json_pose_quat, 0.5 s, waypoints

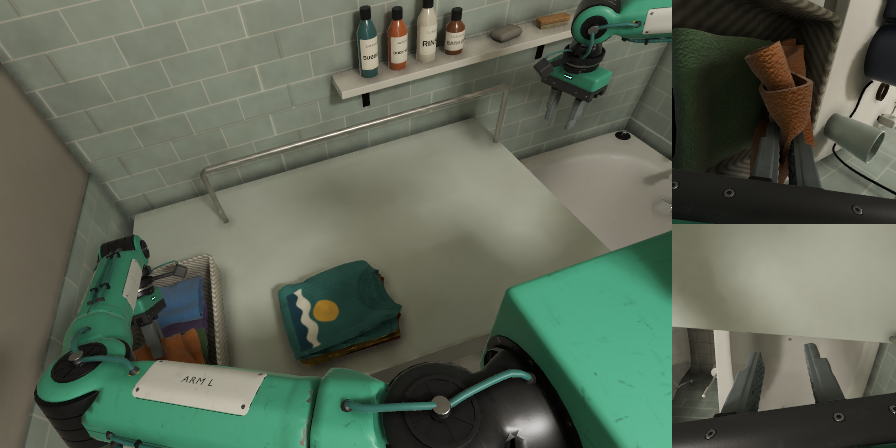R 581 -301 286, 1 0 -100, 97 25 1, 39. L 462 663 102, -68 0 -74, -74 1 68, 9. Base. Camera 5 320 820, 66 -10 -74, -29 -95 -13
{"right": {"position": [0.581, -0.301, 0.286], "rotation": [0.005, 0.612, 0.791, 0.002], "gripper": 0.039}, "left": {"position": [0.462, 0.663, 0.102], "rotation": [0.259, 0.656, -0.661, -0.255], "gripper": 0.009}, "base": [0.000, 0.000, 0.000]}

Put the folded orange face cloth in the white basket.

{"right": {"rotation": [0.004, 0.612, 0.791, 0.003]}, "left": {"position": [0.493, 0.664, 0.087], "rotation": [0.256, 0.660, -0.659, -0.254], "gripper": 0.005}}
